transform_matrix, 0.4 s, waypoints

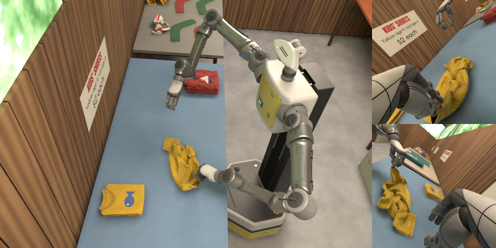R 563 -247 198, 15 20 -97, 56 79 25, 31, tips 15 27 134, 25 74 135, 7 75 135, -11 75 131. L 507 205 108, 18 -22 -96, -60 75 -28, 0, tips 18 -49 133, 27 -56 136, 5 -41 130, -11 -51 131. Base. Camera 877 1109 1590, -19 -64 -74, -97 23 4
right matrix: -0.817 0.558 0.145 0.563 0.576 0.792 0.203 -0.247 -0.002 0.250 -0.968 0.198; gripper: 0.031; thumb: 0.015 0.027 0.134; index: 0.025 0.074 0.135; middle: 0.007 0.075 0.135; ring: -0.011 0.075 0.131
left matrix: -0.781 -0.598 0.180 0.507 -0.624 0.750 -0.217 0.205 -0.005 -0.282 -0.959 0.108; gripper: 0.000; thumb: 0.018 -0.049 0.133; index: 0.027 -0.056 0.136; middle: 0.005 -0.041 0.130; ring: -0.011 -0.051 0.131
base: 0.000 0.000 0.000

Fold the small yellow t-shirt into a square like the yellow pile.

right matrix: -0.826 0.552 0.113 0.588 0.563 0.812 0.155 -0.200 -0.006 0.192 -0.981 0.188; gripper: 0.030; thumb: 0.015 0.027 0.135; index: 0.025 0.073 0.135; middle: 0.007 0.074 0.135; ring: -0.011 0.074 0.131
left matrix: -0.869 -0.484 0.105 0.495 -0.495 0.848 -0.189 0.222 0.003 -0.216 -0.976 0.106; thumb: 0.024 -0.089 0.107; index: 0.017 -0.026 0.120; middle: 0.005 -0.038 0.128; ring: -0.012 -0.052 0.131
